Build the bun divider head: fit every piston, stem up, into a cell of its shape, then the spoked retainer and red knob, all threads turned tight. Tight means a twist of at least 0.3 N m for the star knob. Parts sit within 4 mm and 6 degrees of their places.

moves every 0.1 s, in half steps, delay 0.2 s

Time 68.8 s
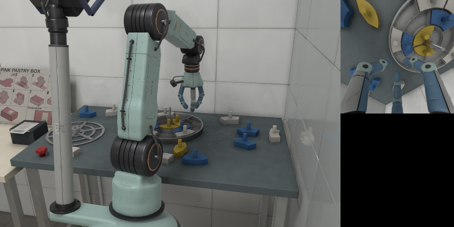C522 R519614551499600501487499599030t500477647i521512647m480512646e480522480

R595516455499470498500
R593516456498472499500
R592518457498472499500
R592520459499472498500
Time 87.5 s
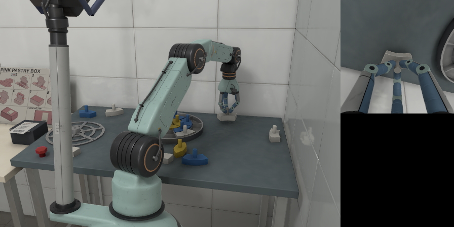C522 R555629588500600501412500547010t500488646i511507647m488507646e507554516

R460488497499538502500
R462488497501538502500t500513494i484490490
R461488495500538500500
R461490495500538500500
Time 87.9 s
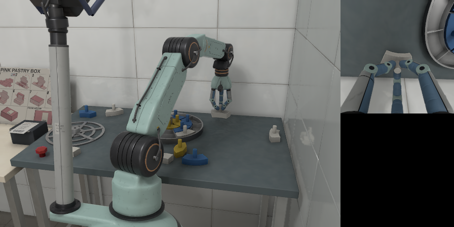C522 R546626587500600500429500570009t500488646i511507647m488507646e502549514

R462492497500538500500
R460492497500538500500
R459490495501538502500
R459492495501538502500
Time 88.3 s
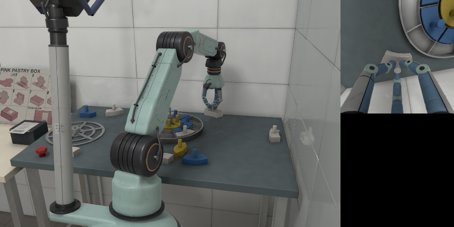C522 R538624587500600501452500588009t500488647i511507647m488507646e497544511

R459494495500538500500
R461498495498538501500
R461498495498538501500
R459502495501534502500
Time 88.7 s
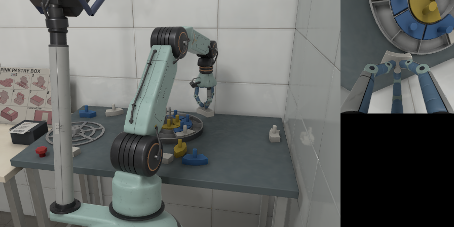C522 R529623585500600501479499598009t500488647i511507647m488507646e493540509

R460508497501528502500
R470514498500516500500
R483520499500506500500
R493516498
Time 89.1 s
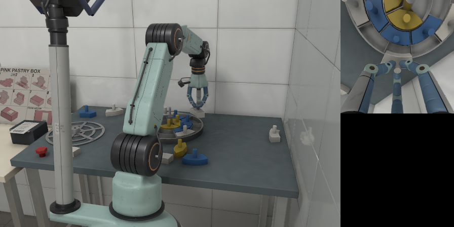C522 R521624584499600500502500600009t500488647i511507647m488507646e490538507

R498510499
R500504500
hold
hold
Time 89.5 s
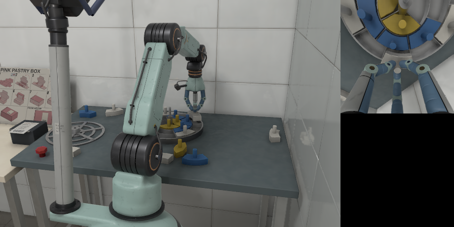C522 R519627584499600501503499600009t500488647i511507647m488507646e490538507

hold
R500504500499498502500
R499508498497498505500
R501512498
R501514498
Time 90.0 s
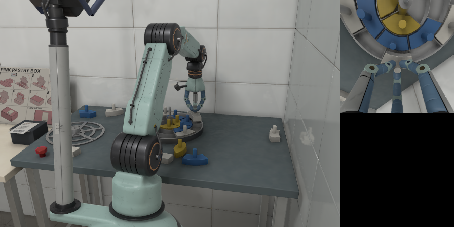C522 R519628584498600500502500600009t500488647i511507647m488507646e490539508

R500518500
R500522500
R500520500
R500514500
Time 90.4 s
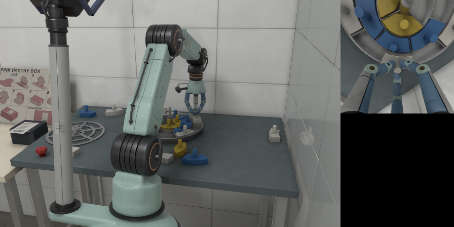C522 R519631584497600499502501600009t500488647i511507647m488507646e491540509

hold
hold
R500500500
hold
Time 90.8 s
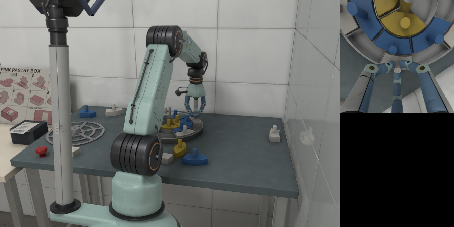C522 R519634584497600499502501600009t500488647i511507647m488507646e491541510

Rt500510495i488492493m512494494
R500502500t500503498i496497498m504498498
Rt500499500i501501500m499500500
Rt500497500i503502500m497501500
R500496500t500495500i504502500m496502500
R502484499t500489500i509505500m491506500
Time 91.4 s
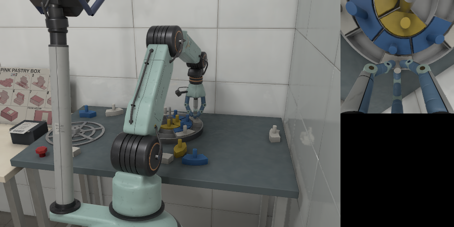C522 R519634584497600499502501600013t500486647i513508647m487507646e491541510

R505470496t500491500i507503500m493504500
R526452488500496500500t500495500m496502501
R550442477500494500500
R573452466500492500500
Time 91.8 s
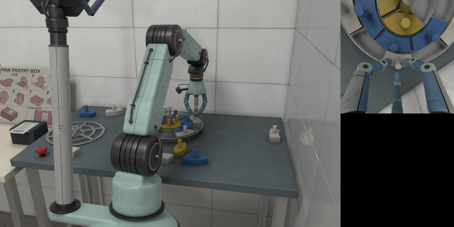C522 R522628583497600499501501600031t500476647i520512647m479512646e491539508

R590472457500490500500
R599486454501488498500
R599496454501486498500
R599502454499486498500
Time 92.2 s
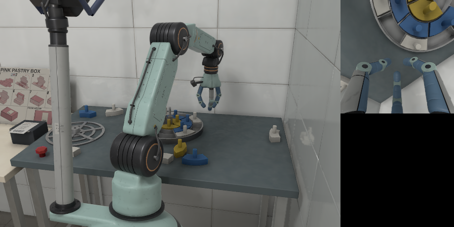C522 R540621575498600500494500600031t500476647i521512647m479511647e497538503

R601504452499486498500
R602502451499486498500
R601502452499488498500
R599502454499488498500
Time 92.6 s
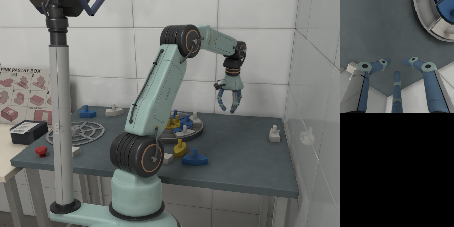C522 R562621564498600500483499599031t500476647i521512647m479511647e506540502

R599502454501488498500
R599506454501488498500
R597510455499488498500
R586518460499490498500
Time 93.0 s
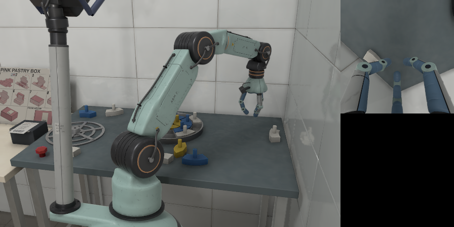C522 R583621555499600501474499597031t500476647i521512647m479511647e517547500

R570524467499494498500
R544526479
R518522491
R506516498
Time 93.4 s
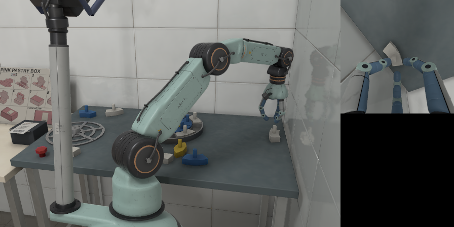C522 R599626548499600500469499595031t500476647i521512647m479511647e527555499

R500508500
R500504500
hold
hold
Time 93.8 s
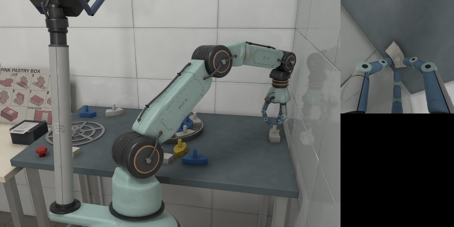C522 R599628547500600500469500595031t500476647i521512647m479511647e528555499

R500514500t500506500i495497500m506497500
R499530498
R499536498500498500500t500506500i495497500
R498530501t500506500i495497500m506497500
R498516501t500505500i495497500m506497500
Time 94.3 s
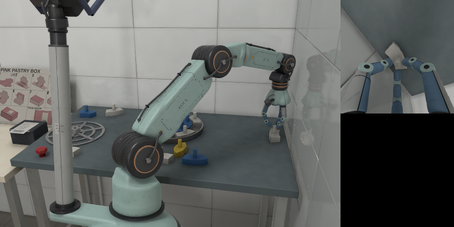C522 R599632547500600500469500595021t500481647i517510647m484509647e528556500

R500506500t500506500i495497500m506497500
Ri494497500m502499499
Rt500504498i494497497m506496497
Rt500508495i489493492m512492492
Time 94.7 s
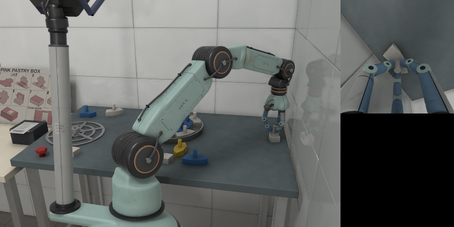C522 R599636547500600500468500595012t500487647i513507648m488507648e528556500

Rt500513492i484490488m518489488
R500498500t500509495i488493493m514493492
R498486501m513493493
R491472505500502500500i489494494
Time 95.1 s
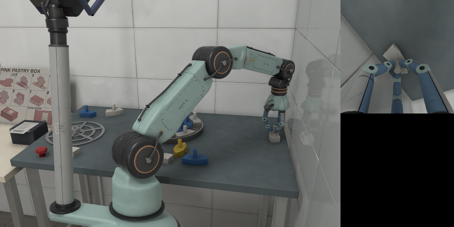C522 R599636547500600500468500595009t500488646i511506646m489506647e528556500

R472458517500510500500
R452450529500518500500
R441458534500526500500
R437472535500532500500t500510495i487493492m514492492
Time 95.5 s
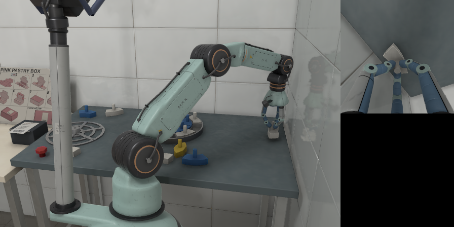C522 R595629549500600500473500596010t500487646i512506647m489506647e524552500

R437484535500536500500t500511494i485492491m516491490
R438488537501538502500t500513493i484491490m517490489
R438490537501538502500
R437490535500536500500
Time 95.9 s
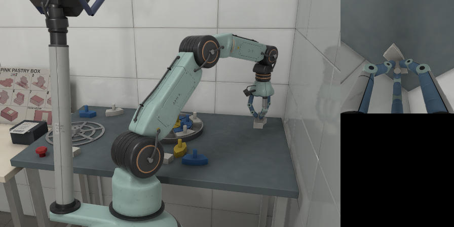C522 R581623557500600500498500600009t500488646i511506646m489506647e515546502

R437490535500536500500
R439490534501538502500
R439492534501538502500
R437492535500538500500
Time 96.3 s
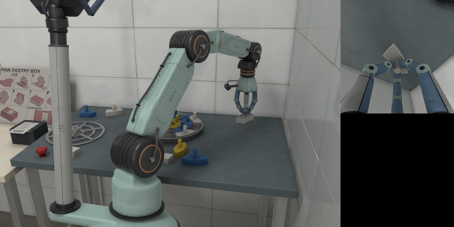C522 R568621565500600500525500597009t500488646i511506646m489506647e508543503

R437490535500536500500
R438490537502538501500
R440492536502538501500
R439492534501536502500
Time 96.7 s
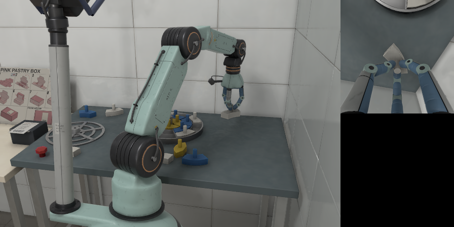C522 R554619572500600500552500586009t500488646i511506646m489506647e502541504

R437492535500536500500
R437492535500536500500
R437490535501538502500
R437490535501538502500
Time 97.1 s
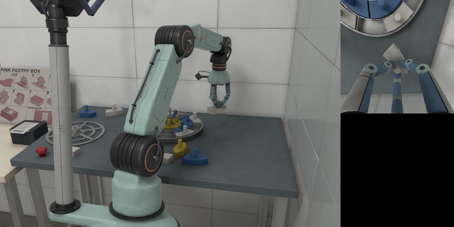C522 R541618580500600501573499568009t500488646i511506646m489506647e497540506

R437492535501538502500
R437492535500538500500
R439494534500536500500
R438498537501536502500
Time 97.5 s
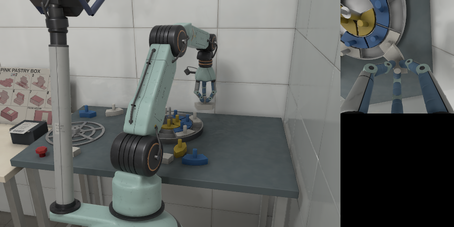C522 R527616587500600501589500545009t500488646i511506646m489506647e492540509

R434508538501538502500
R434520538500536500500
R444536531500524500500
R459548522501514502500
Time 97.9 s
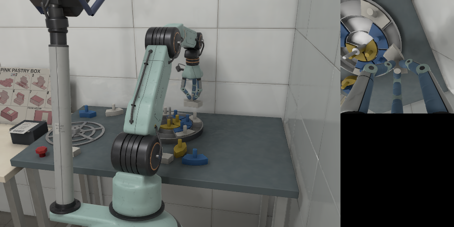C522 R513616595500600501598500518009t500488646i511506646m489506647e488543514

R479544512
R493532504
R498518501502500499500
R499508498
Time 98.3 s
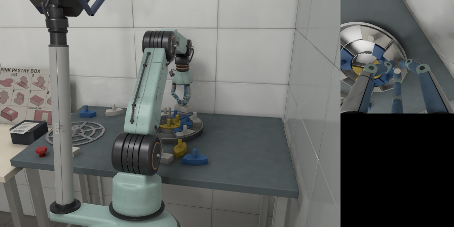C522 R506626599499600500600501509009t500488646i511506646m489506647e486546517

R500504500
hold
hold
hold
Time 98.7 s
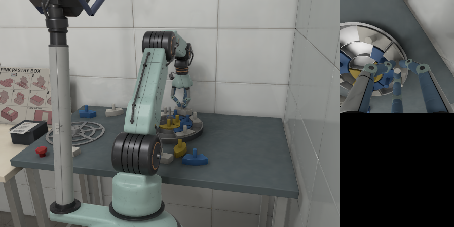C522 R505628599499600501600500509009t500488646i511506646m489506647e486546517

R502502499498500501500
R502508499496498499500
R500514500496498499500
R498518501
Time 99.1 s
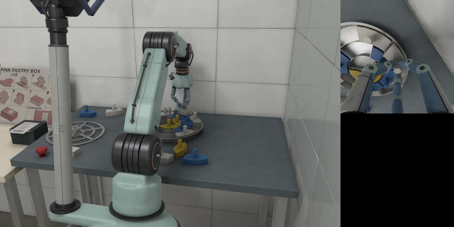C522 R506628599500600500600501509009t500488646i511506646m489506647e486547518

R500520500
R500522500
R500520500
R500514500
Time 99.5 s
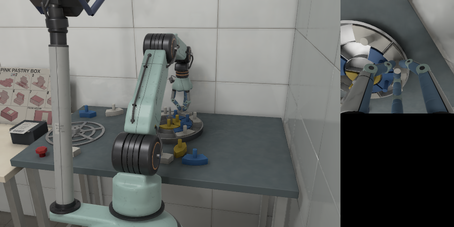C522 R506633599500600499600501510009t500488646i512506646m489506647e486548519

hold
R500502500
hold
hold
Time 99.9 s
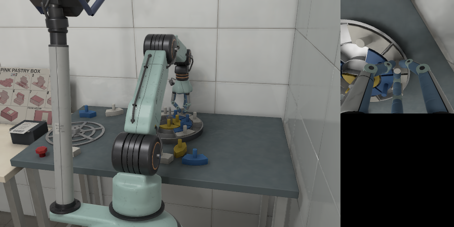C522 R506634600500600499600500510011t500487646i512507646m488507647e487549519

R500502500t500506497i491496495m509495495
R500504500t500499500i499500500m501500500
R500502500t500498500i502501500m498501500
R500498500t500496500i503502500m497502500
R500488500t500491500i508505500m491505500
R500474500t500491500i508505500
R500448500t500494500i505503500m494503500
R500426500t500498500m498501500
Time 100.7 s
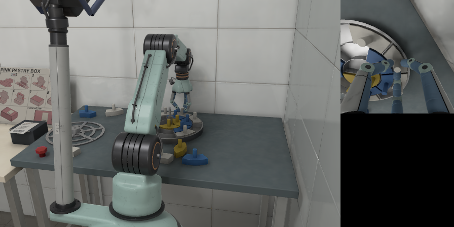C522 R506632599500600499600500510026t500478646i518511647m482510647e486548519

R500418500
R500422500
R500438500
R500464500
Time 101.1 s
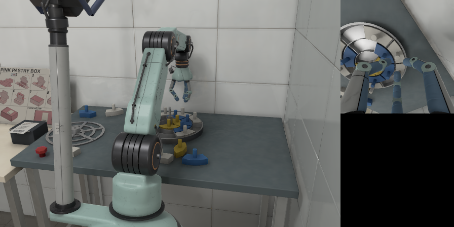C522 R506615599500600499600500510031t500476646i520512647m480511647e486545516

R501484502
R501496502
R500500500
hold
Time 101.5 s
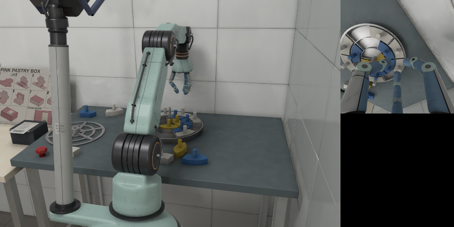C522 R506610599500600499600501510031t500476646i520512647m480511647e486545516

hold
B499503500
B499507500
B498512500
B498517501
B497521501
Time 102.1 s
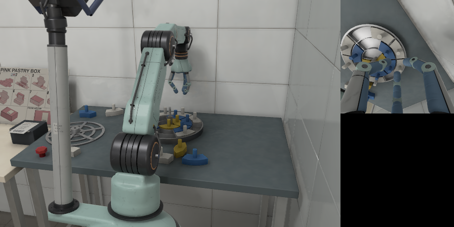C522 R503610600500600499600501510031t500476646i520512647m480511647e483545516

B497525501
B496528501
B496531502
B496534502
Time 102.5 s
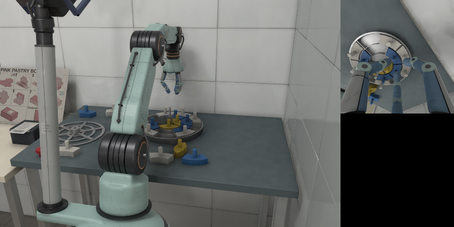C522 R492610601500600499599501510031t500476646i520512647m480511647e473545517

B496535501
B495537501
B495538502
B495537502
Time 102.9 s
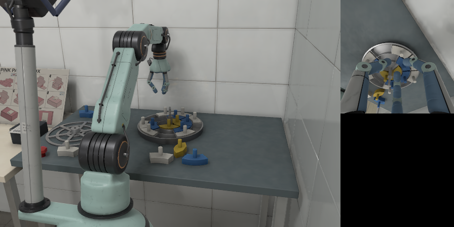C522 R476610602500600499599501511031t500476646i520512647m480511647e457545519

B495536501
B495535501
B496533502
B496531502
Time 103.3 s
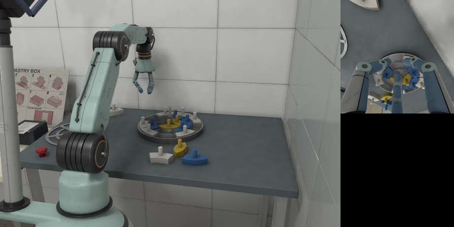C522 R460610604500600499599501511031t500476646i520512647m480511647e441545520

B497527501
B497524501
B497519501
B498516500
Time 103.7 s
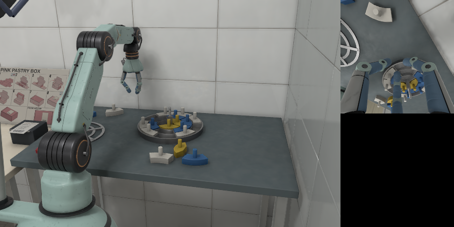C522 R447610605500600499599500512031t500476646i520512647m480511647e428545522

B499511500
B499506500
hold
hold
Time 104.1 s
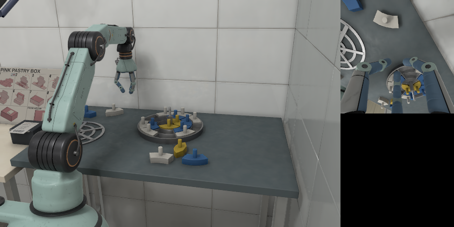C522 R441610606500600499599500512031t500476646i520512647m480511647e423545522

hold
hold
hold
hold
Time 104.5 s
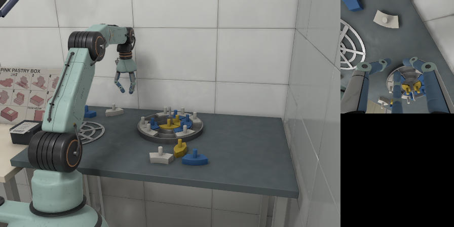C522 R442610605500600499599500512031t500476646i520512647m480511647e423545522

R497490503
R490484507
R470492519500498500500
R451504531500496500500
R435522540502496499500
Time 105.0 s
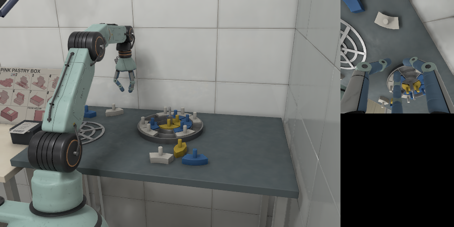C522 R440608607500600499599500512031t500476646i520512647m480511647e422546523

R431538543502494499500
R436550539502494501500
R444558535502494501500
R459560524
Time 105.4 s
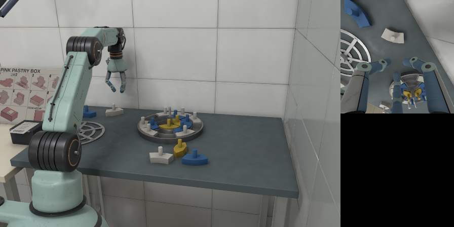C522 R426614615500600499599500516031t500476646i520512647m480511647e417553530

R477552515500498500500
R490538507
R495524504
R498514501
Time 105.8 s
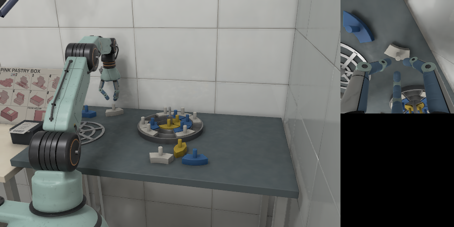C522 R419626620500600500598500518031t500476646i520512647m480511647e415558534

hold
R502502499
hold
hold
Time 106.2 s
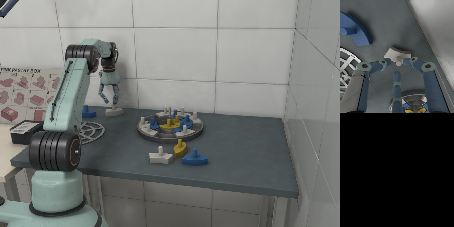C522 R418628620500600500598500518031t500476646i520512647m480511647e415558534

hold
R504514499t500505500i496498500m505497500
R506528500
R506532500500498500500t500505500i496498500m505497500
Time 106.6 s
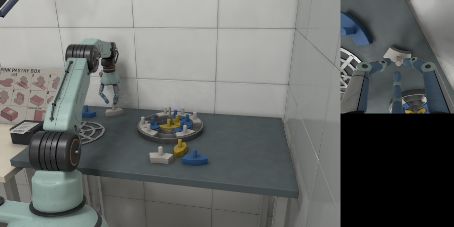C522 R419629620500600500598500518029t500477646i520511647m480511647e415558534

R502526499t500505500i496498500m506497499
R499516498t500505500i496498500m505497499
Rt500505500i496497500m505497500
Rt500505500i496497500m504498500
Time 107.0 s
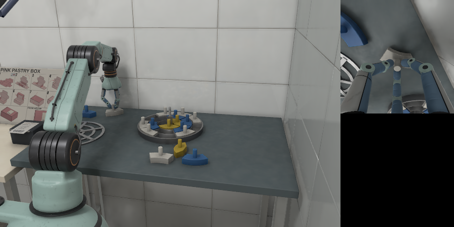C522 R419635620500600500598500519015t500484646i515509647m487507646e415559535

Rt500499500i500500499m504498500
Rt500503498i495497497m504498497
Rt500508495i489493493m510494493
R500498500t500510495i487493493m511494493
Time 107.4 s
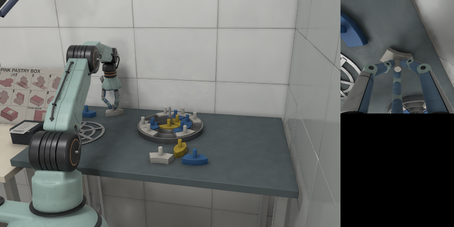C522 R419635620500600500598500519012t500486647i514508647m490506647e415559534

R502488499
R507472494
R522456475500504500500
R539448455500508500500
